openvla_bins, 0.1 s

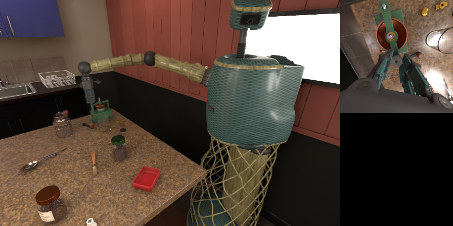R -578 -97 1331, 0 91 41, 21 40 -89, 27. Base. Camera 637, 0 -91 -41

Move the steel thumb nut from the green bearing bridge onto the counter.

128 128 128 128 128 128 0 128 128 128
